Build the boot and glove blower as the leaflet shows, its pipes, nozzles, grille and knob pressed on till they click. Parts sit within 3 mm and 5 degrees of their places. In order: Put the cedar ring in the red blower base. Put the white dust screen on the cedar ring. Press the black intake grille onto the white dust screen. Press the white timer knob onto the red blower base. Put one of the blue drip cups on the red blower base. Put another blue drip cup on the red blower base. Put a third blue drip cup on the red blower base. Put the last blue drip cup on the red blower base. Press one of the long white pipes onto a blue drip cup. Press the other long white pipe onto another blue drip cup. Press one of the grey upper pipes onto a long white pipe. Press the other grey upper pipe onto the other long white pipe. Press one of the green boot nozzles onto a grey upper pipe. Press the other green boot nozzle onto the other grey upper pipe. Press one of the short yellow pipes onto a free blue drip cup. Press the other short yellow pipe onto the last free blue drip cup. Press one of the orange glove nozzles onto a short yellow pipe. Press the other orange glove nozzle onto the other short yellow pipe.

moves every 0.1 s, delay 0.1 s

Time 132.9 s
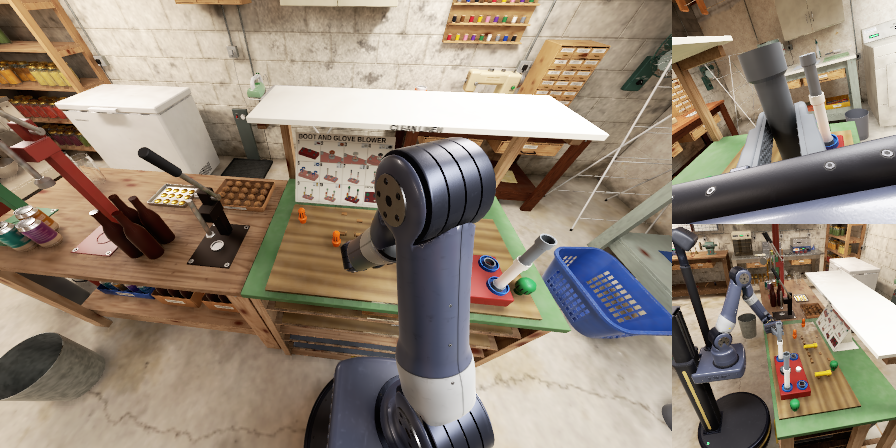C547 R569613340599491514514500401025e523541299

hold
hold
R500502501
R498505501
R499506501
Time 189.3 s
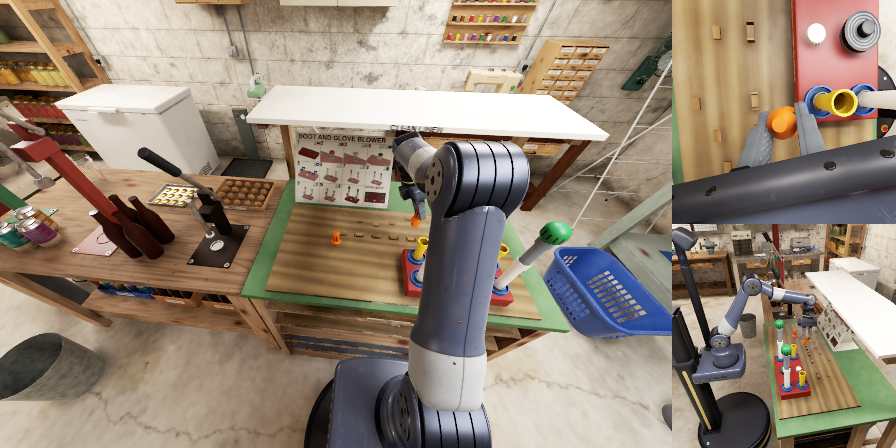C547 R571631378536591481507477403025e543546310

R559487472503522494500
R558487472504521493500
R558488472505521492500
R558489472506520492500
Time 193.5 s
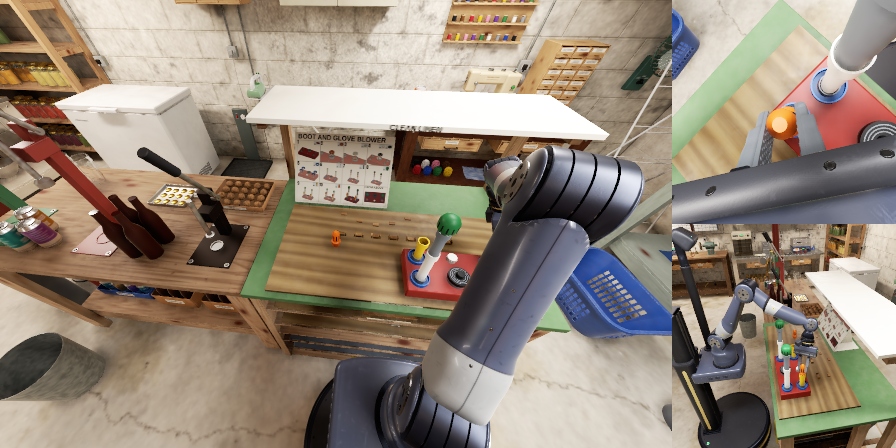C547 R626634352540587470440500420025e565545302

R499499500
R499499500500500501512
hold
R500500499
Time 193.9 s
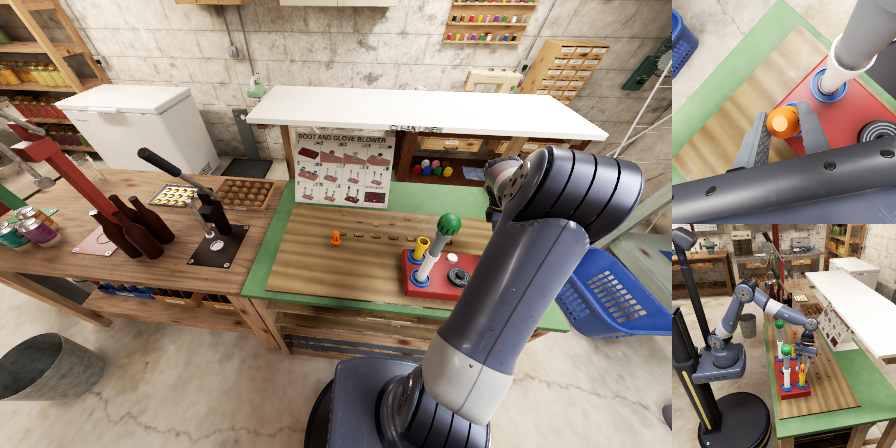C547 R625634352539587470440499420035e565545303

hold
hold
hold
R494483503
R486467509500500501512
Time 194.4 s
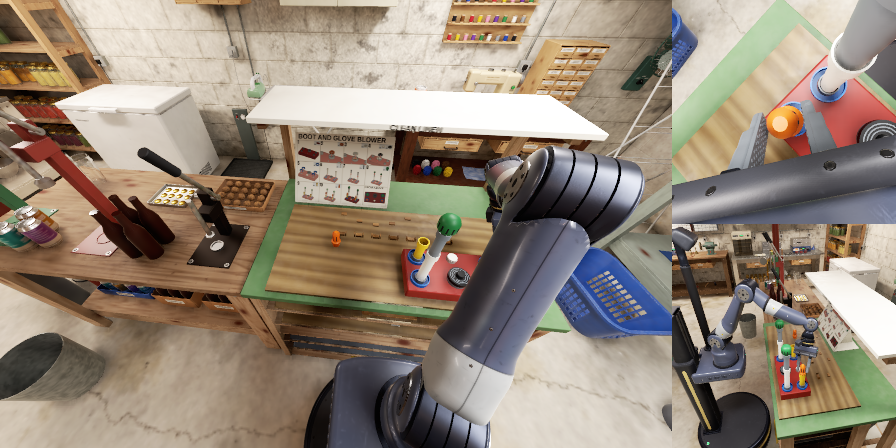C547 R626634352539587470440499420037e565545303

R470467515499496504500
R455479518498492509500
R443492520498489512500
R439502519498487514500
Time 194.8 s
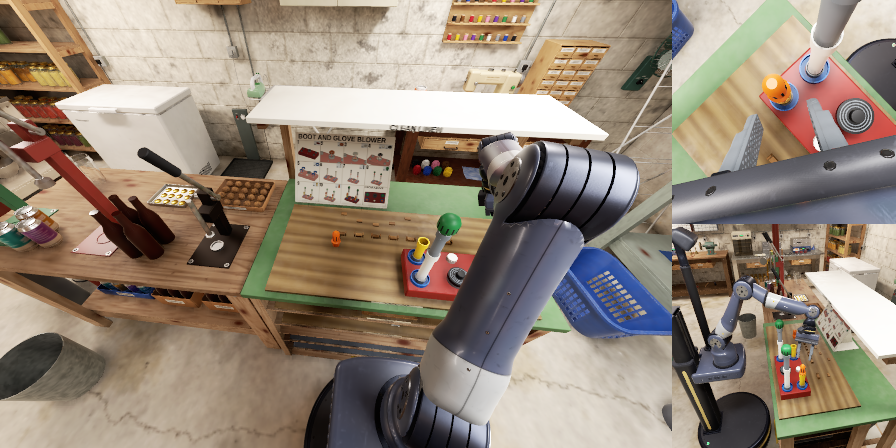C547 R616623357536588471444496417049e559543301

R437509519498486515500
R438512518498485515500
R438513516499485515500
R438513516500485514500
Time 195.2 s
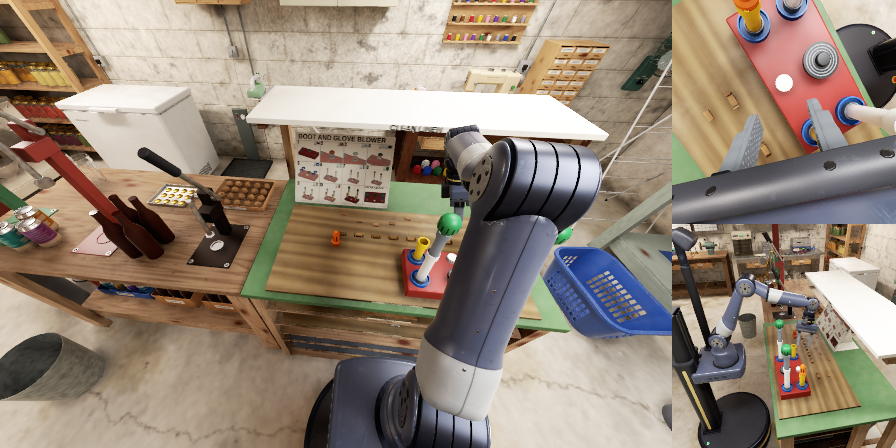C547 R589625366523594474464484408049e552543304

R438514515501484514500
R437515515502484515500
R437515514502485514500
R437515514503485514500
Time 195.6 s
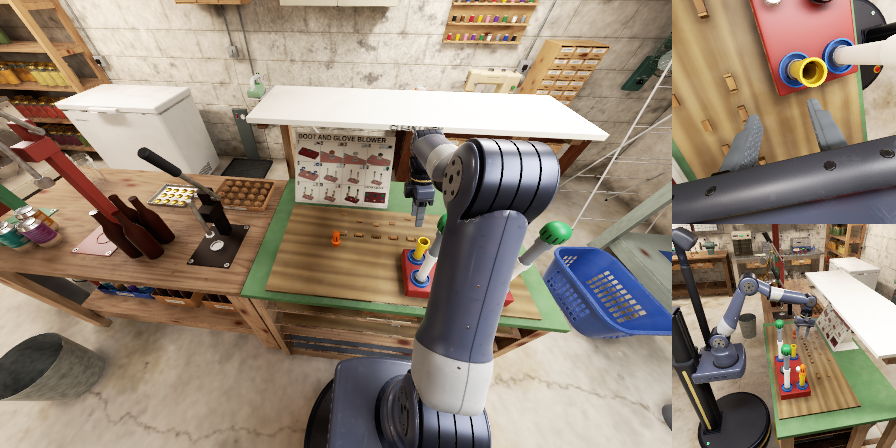C547 R559631374507597478494479402049e545544307

R436515513504486514500
R437516513505486513500
R437517512505487513500
R438518511506488513500
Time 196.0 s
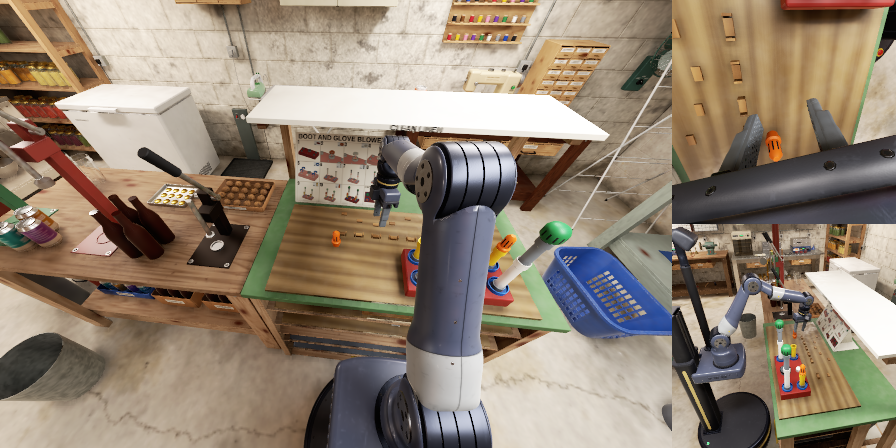C547 R535637380494598482516483403049e538547312

R443520509506489511500
R450522507506491509500
R465524504504494507500
R482524501502498504500
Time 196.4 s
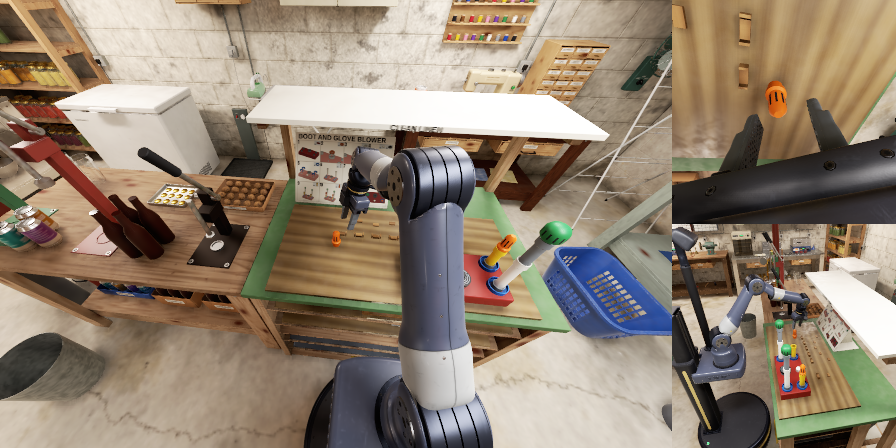C547 R508646384481597488536495407049e530552316

R494515499
R499505499
hold
hold
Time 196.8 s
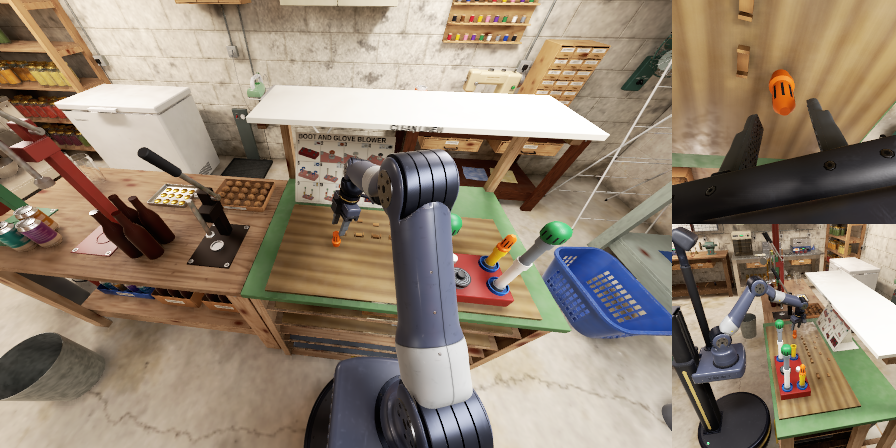C547 R501654385476597489539499408049e528554318

hold
hold
R502499499
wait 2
R501499499
hold
R501500499
R499509498
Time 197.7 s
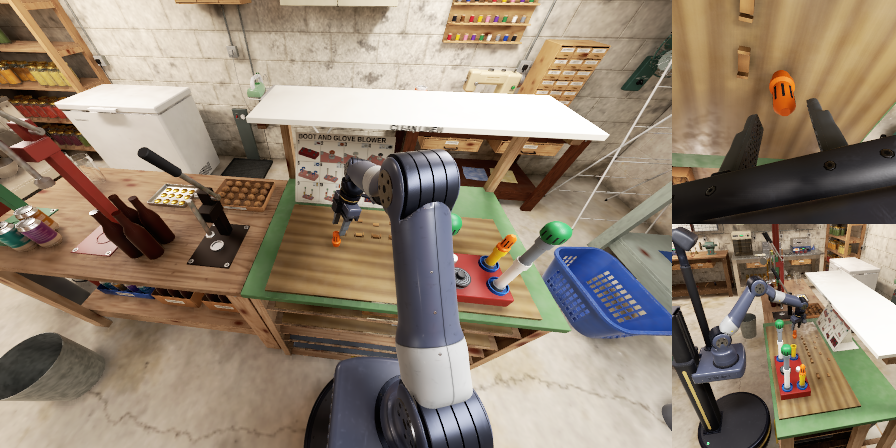C547 R501654385476597490539500408049e528554318

R497519498
R496522497
R496521497
R497516497
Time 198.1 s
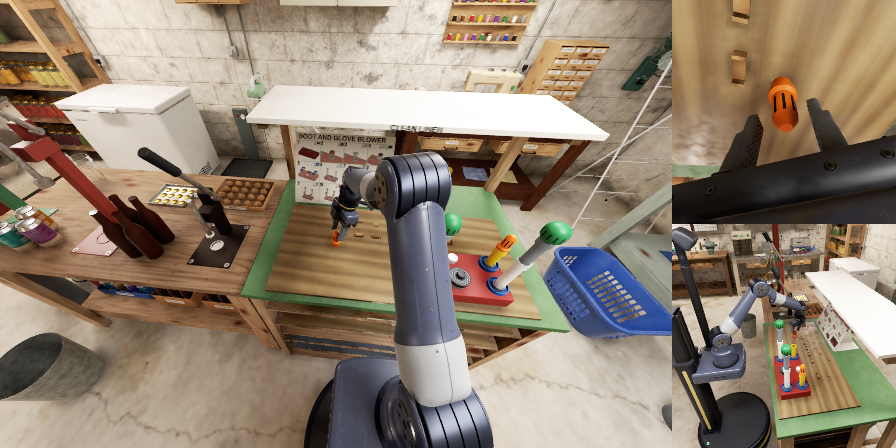C547 R500662384476597489539499408049e527557321

R498511498
R500505499
hold
hold
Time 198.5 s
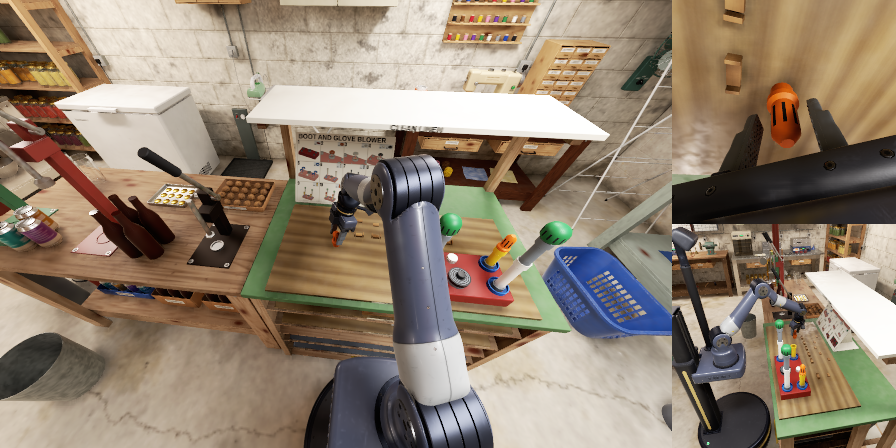C547 R499666384476597490539500408049e526559323

R500499499500499500460
R500499499500499500460
R501499499500500500460
R501499499500500500465
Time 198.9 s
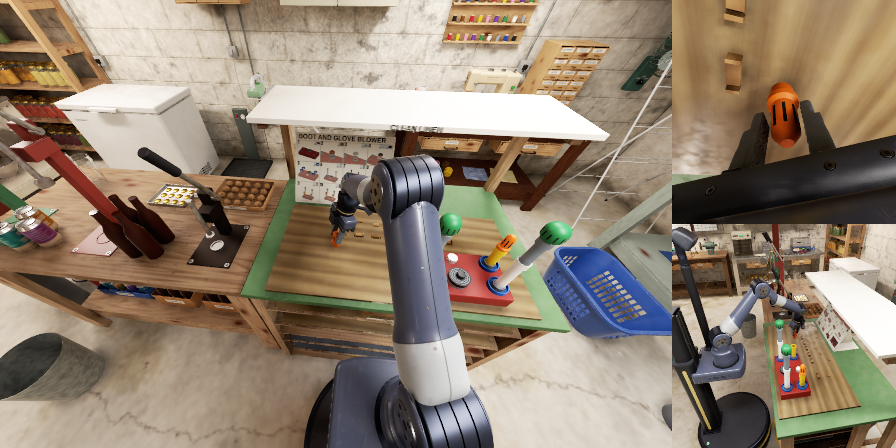C547 R499666384476597489540499408036e526559323

hold
hold
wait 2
R502483499
R506466497500499500500
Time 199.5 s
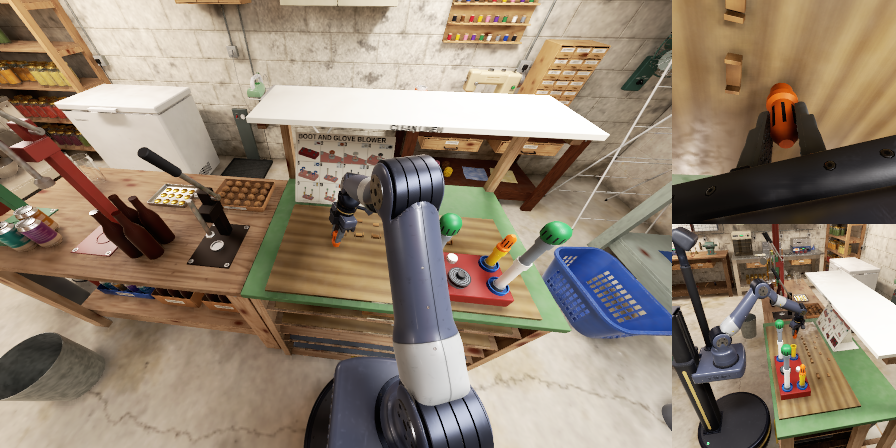C547 R499666384476597489540499408025e526559323

R520460492499495500500
R536462487497491500500
R546464484497488500500
R550467482498487500500
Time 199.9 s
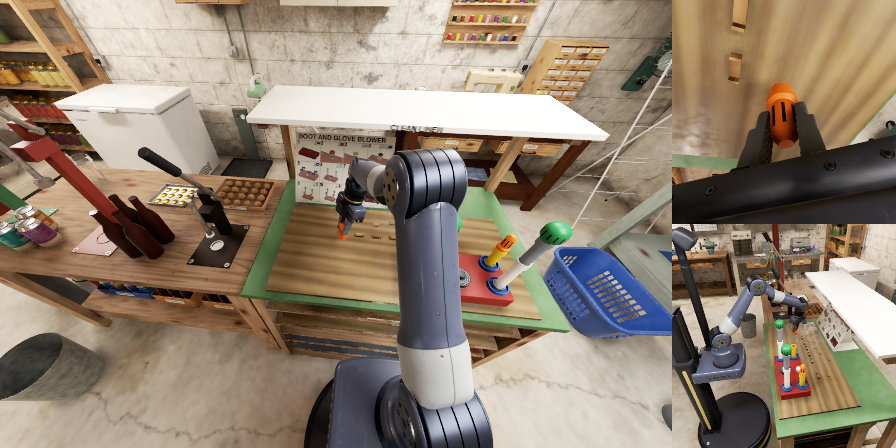C547 R507651382477596486546498411025e531552316

R552470481498487500500
R552472480498488501500
R554472480499488501500
R553474480500489500500
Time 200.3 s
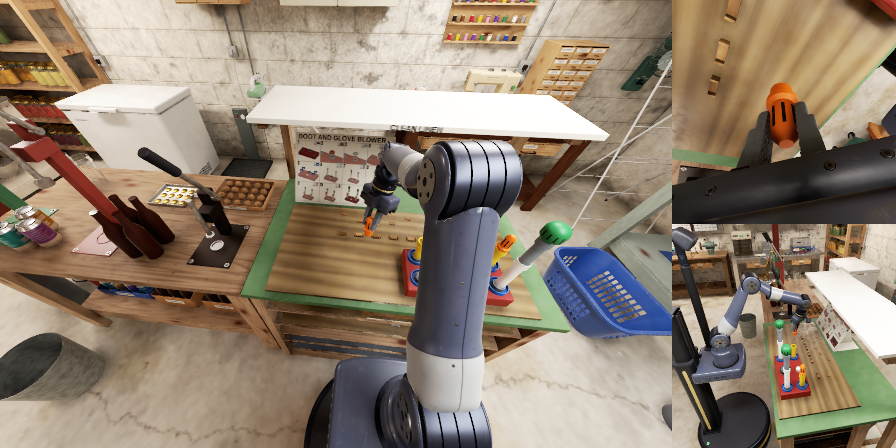C547 R529637374479596480562497421025e540545308

R553476479501489500500
R553478479502489500500
R550482480502490500500
R545488481502492499500
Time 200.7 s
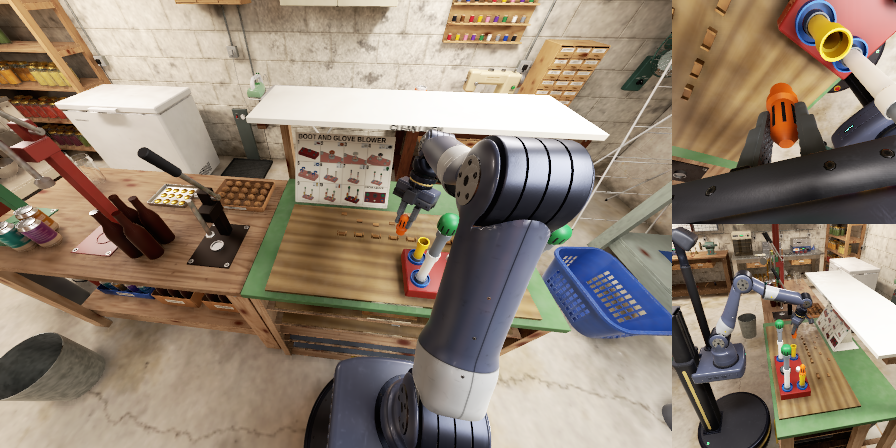C547 R552627365482596478574499433025e547540300

R533500486502494499500
R519510492501496499500
R508509497
R503503498
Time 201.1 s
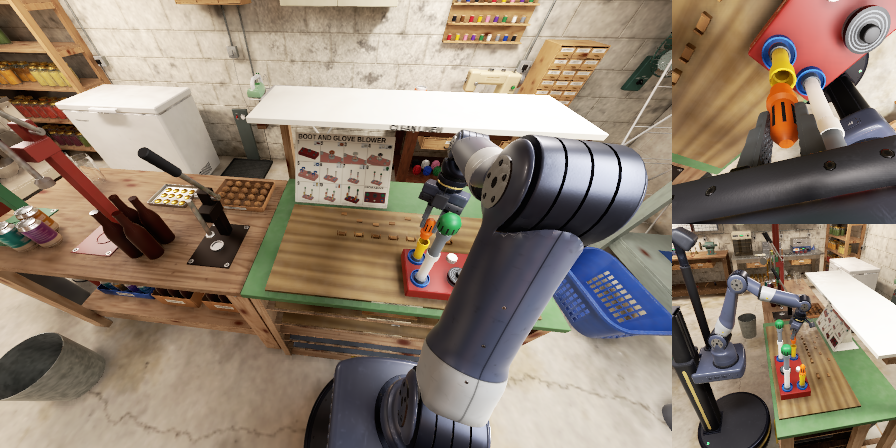C547 R566626359484597479580500440025e551538296

hold
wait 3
R500500500
R499500500
hold
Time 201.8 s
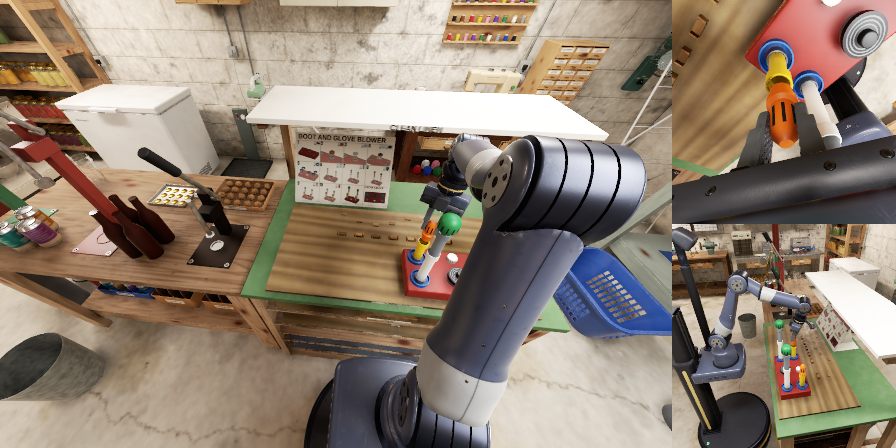C547 R567627359485597479580500440025e552538296

hold
hold
R500505499
R500509499
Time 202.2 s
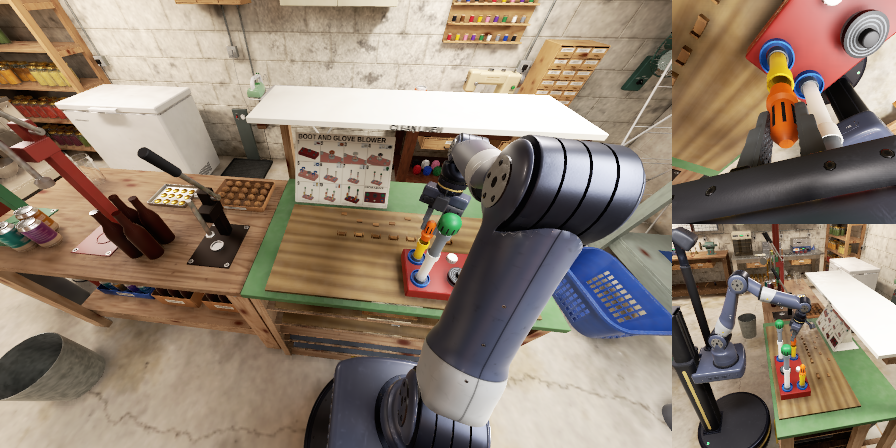C547 R567627359485597479580500440025e552538296

R501509500
R501506499
R500506499
R500506499
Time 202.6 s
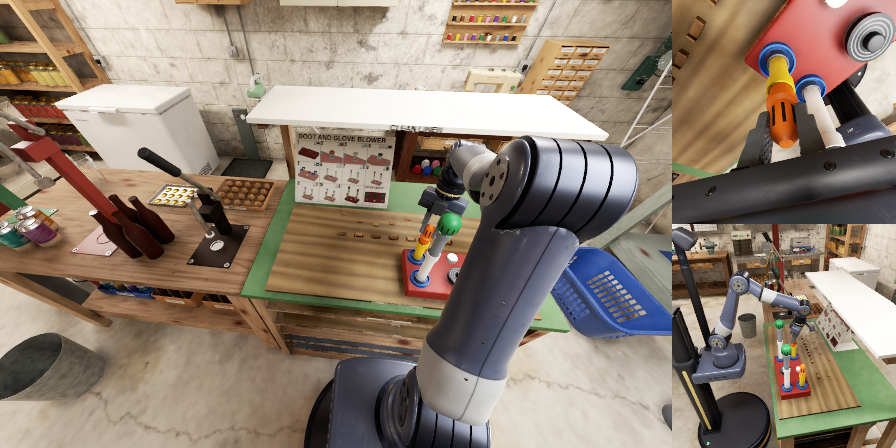C547 R567631359485597479580500440025e552539297

hold
hold
hold
R500506499
R500510499
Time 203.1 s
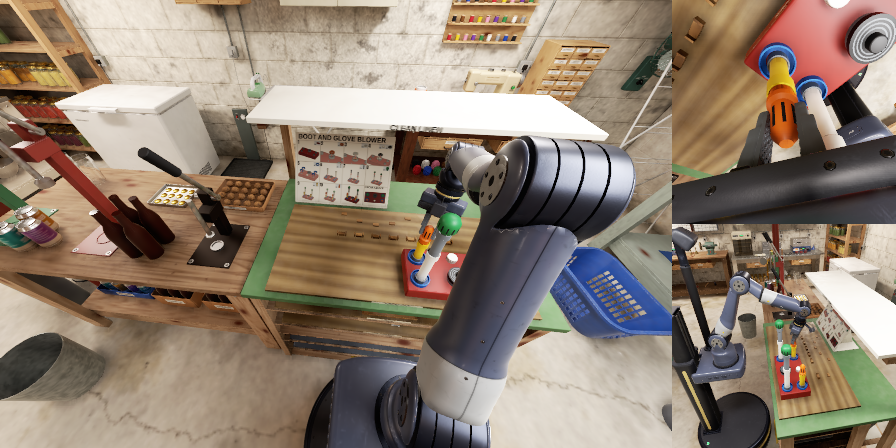C547 R567632359485597479580500440025e552539298

R500512499
R501513499
R501510499
R500510499
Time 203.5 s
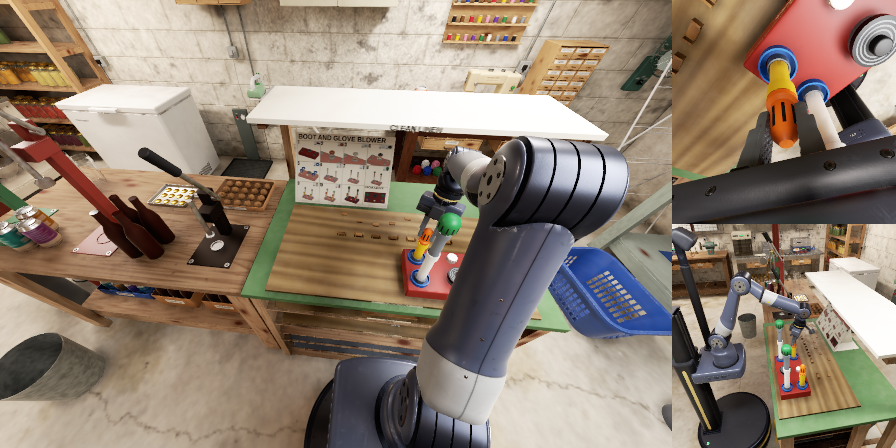C547 R567635359485597479580500440025e553540299

hold
hold
R500504499
R500499499
R500498499
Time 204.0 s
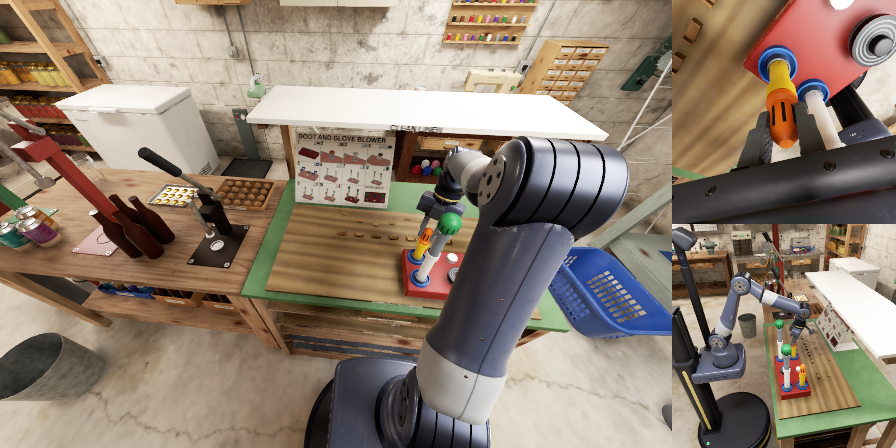C547 R567635359484597479580500440025e553540299

hold
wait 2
R500499500500500500512
hold
hold
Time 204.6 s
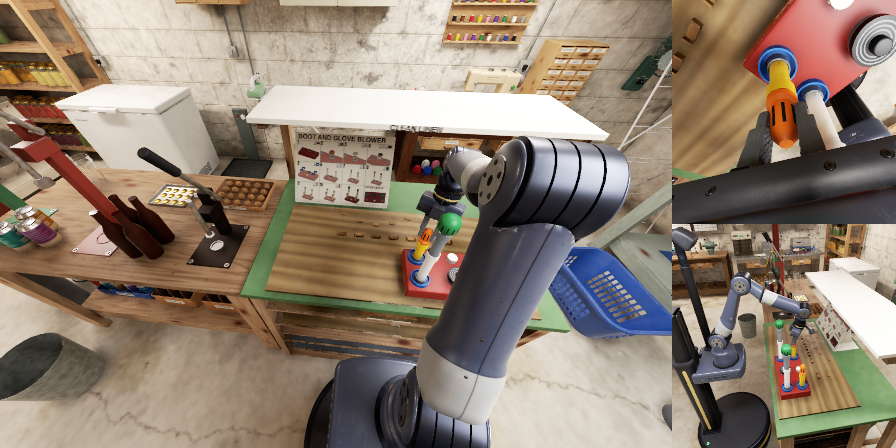C547 R567635359485597479580500440026e553540299

R501500499
hold
hold
hold
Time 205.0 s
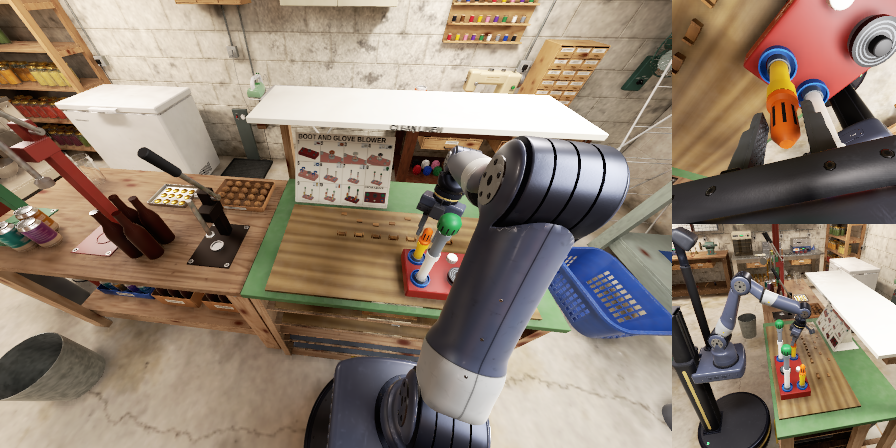C547 R567635359485597479580500440037e553540299

R501483503
R505466504
R513460492500501501500
R521464477499503503500
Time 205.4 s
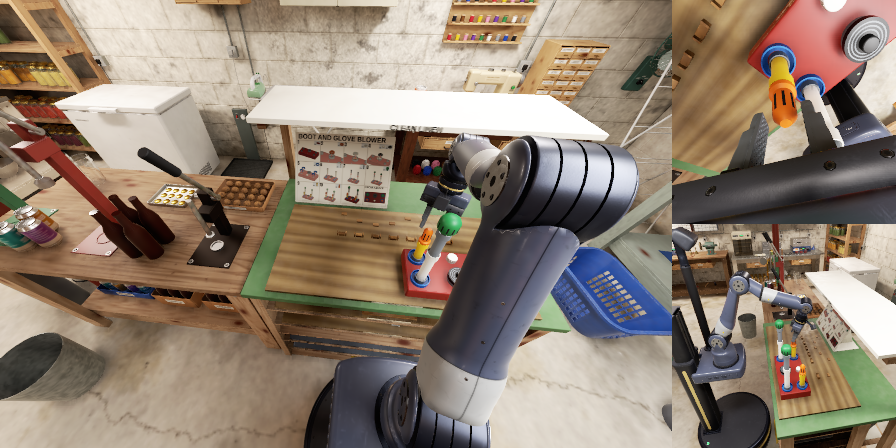C547 R568625360485597479580500440037e552539297

R526471462500504504500
R526481452500504504500
R525488446500503503500
R523493443500501502500
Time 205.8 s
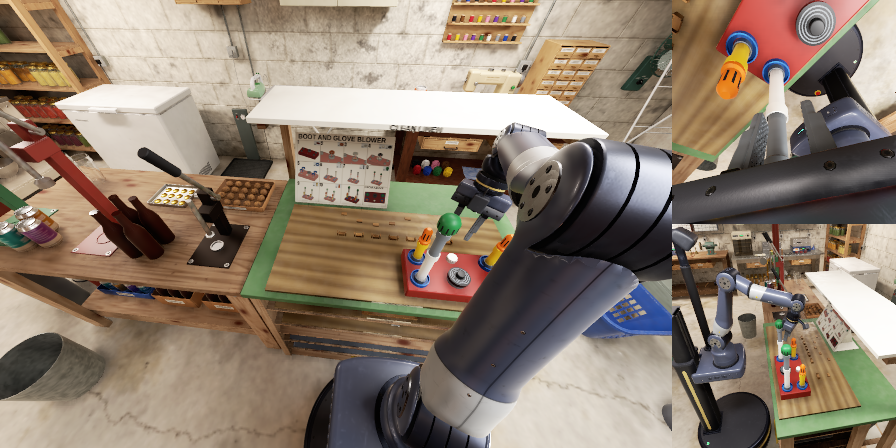C547 R579614343478596480576505435037e553534285

R519496442500500501500
R516499440500499500500
R513501440500498499500
R512502440500497497500
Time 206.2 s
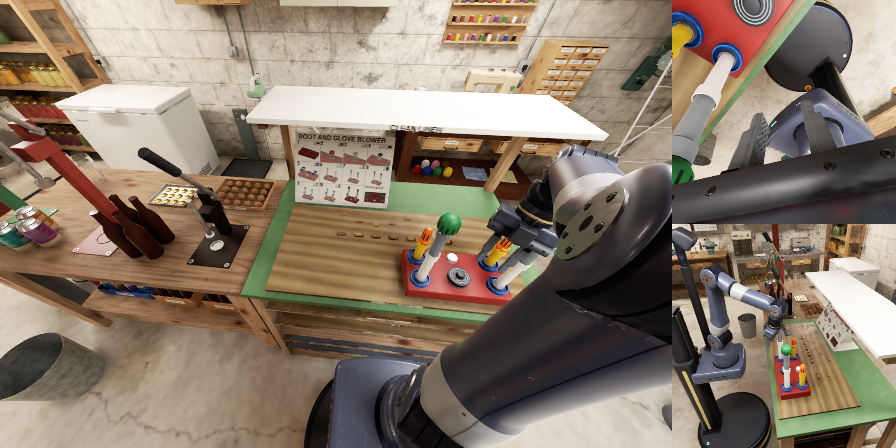C547 R587613318476595482576507436037e549530269

R510502444499497496500
R508502449498497496500
R507502458498497496500
R505502468498498496500
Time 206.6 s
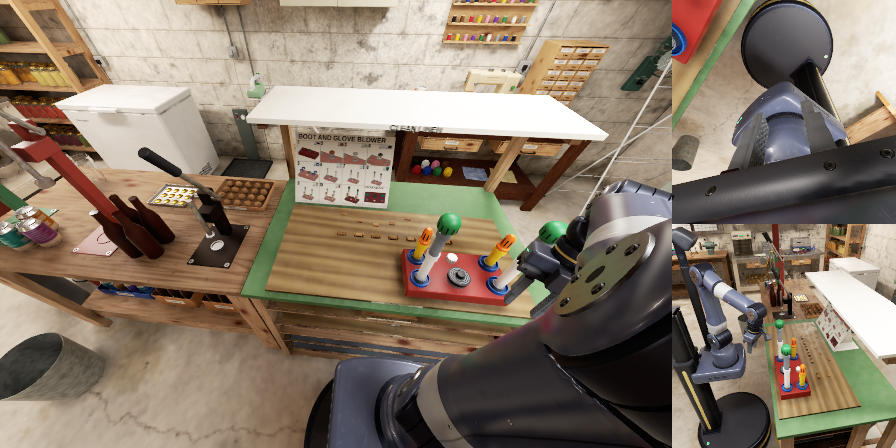C547 R590613297481596481579503438037e540528257

R503502483
R501501494499499499500
R501500500
hold
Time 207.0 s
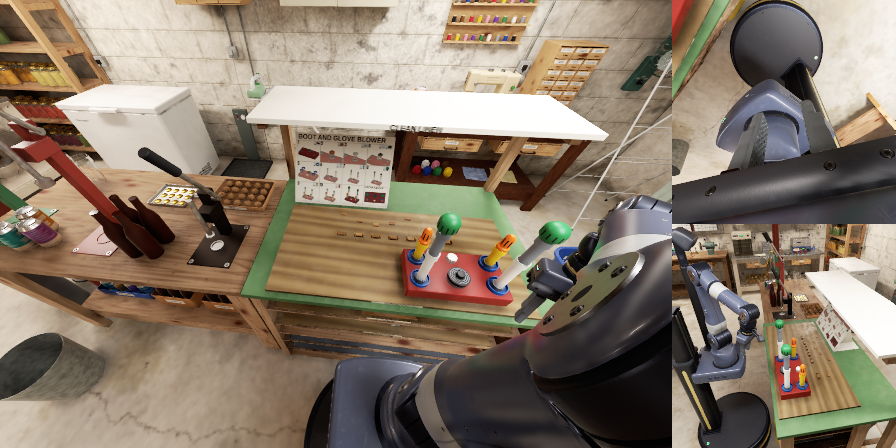C547 R592614288484597479580500440037e536528254

hold
R500500500
hold
hold
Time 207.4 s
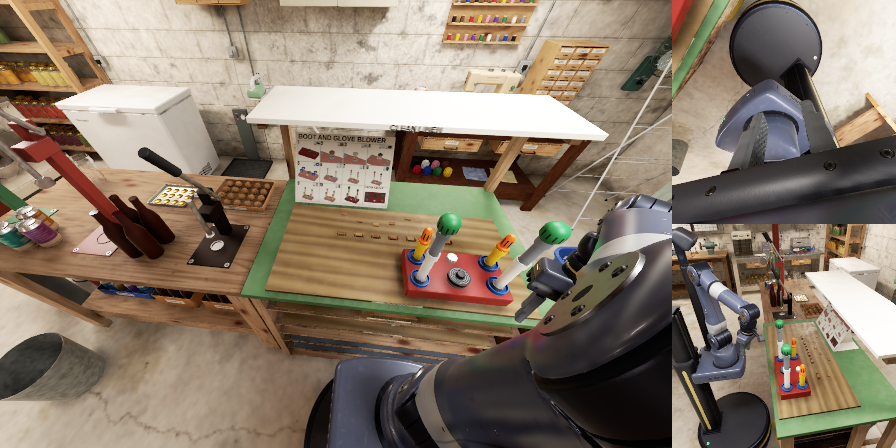C547 R592614288485596479580500440037e536528254

hold
hold
hold
hold
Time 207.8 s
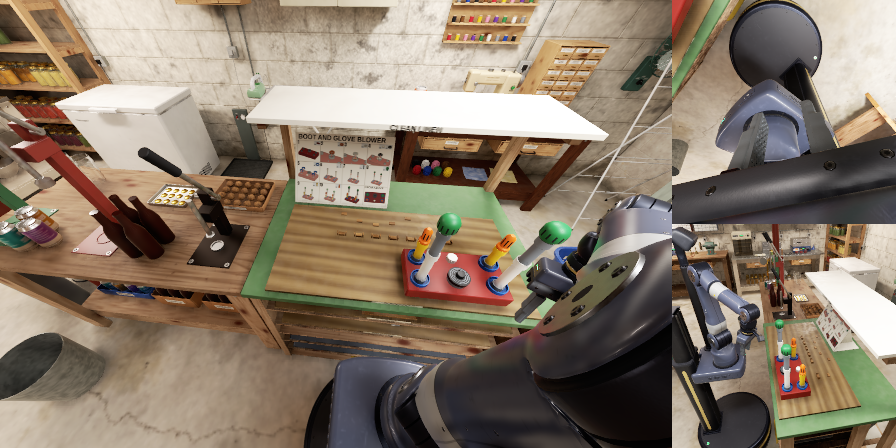C547 R592614288485596479580499440037e536528254

done
